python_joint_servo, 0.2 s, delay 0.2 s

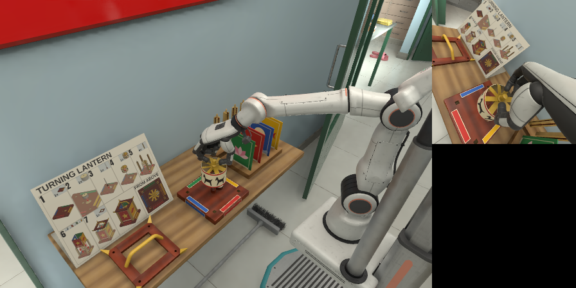R joints -31 -7 113 -6 42 -19, 503 308 180, 2 1 -100, 80 60 2, 20, tips 24 37 155, 24 96 156, 9 62 103, -14 57 89, -30 56 82. Torso joints 389. Base. Camera -145 899 948, 58 -54 -61, -66 -75 3
arm.servo_j([-0.546, -0.119, 1.971, -0.100, 0.729, -0.338])
arm.gripper.move(0.020)
arm.move_thumb(0.024, 0.037, 0.155)
arm.move_index(0.024, 0.096, 0.156)
arm.move_middle(0.009, 0.062, 0.103)
arm.move_ring(-0.014, 0.057, 0.089)
arm.move_little(-0.030, 0.056, 0.082)
torso.move(0.389)
base.move(0.000, 0.000, 0.000)

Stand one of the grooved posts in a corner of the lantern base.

arm.servo_j([-0.543, -0.131, 1.910, -0.128, 0.814, -0.356])
arm.move_middle(0.009, 0.062, 0.105)
arm.move_ring(-0.014, 0.057, 0.093)
arm.move_little(-0.030, 0.055, 0.084)
